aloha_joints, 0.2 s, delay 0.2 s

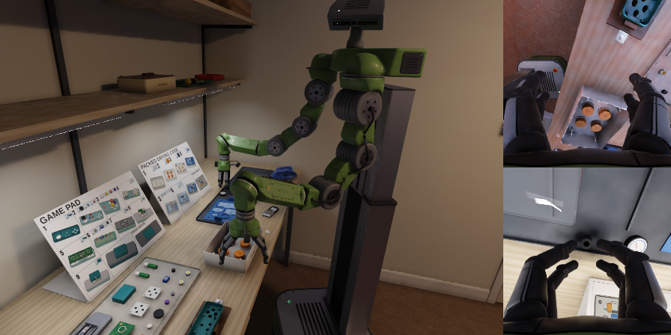R joints 30 18 17 57 143 113 33, 502 -437 34, 0 0 -100, 16 99 0, 28, tips 18 -22 146, 18 22 146, -18 22 147, -18 -23 146. L joints 20 -10 41 79 56 -142 -146, 445 330 116, 1 -1 -100, 100 -2 1, 125, tips 18 71 147, 18 -70 147, -18 -70 147, -18 71 147. Torso joints 802. Base. Camera 515 1129 730, -10 -93 -35, -100 9 3
[0.356, -0.179, 0.715, 1.388, 0.977, -2.479, -2.547, 0.99, 0.018, 0.071, 0.147, 0.018, -0.070, 0.147, -0.018, -0.070, 0.147, -0.018, 0.071, 0.147, 0.518, 0.311, 0.303, 0.994, 2.499, 1.967, 0.567, 0.22, 0.018, -0.022, 0.146, 0.018, 0.022, 0.146, -0.018, 0.022, 0.147, -0.018, -0.023, 0.146, 0.802, 0.000, 0.000, 0.000]

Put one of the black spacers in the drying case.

[0.356, -0.179, 0.715, 1.388, 0.977, -2.479, -2.547, 0.99, 0.018, 0.071, 0.147, 0.018, -0.070, 0.147, -0.018, -0.070, 0.146, -0.018, 0.070, 0.147, 0.517, 0.314, 0.290, 0.988, 2.512, 1.943, 0.580, 0.12, 0.018, -0.018, 0.145, 0.018, 0.016, 0.145, -0.018, 0.017, 0.145, -0.018, -0.018, 0.145, 0.802, 0.000, 0.000, 0.000]
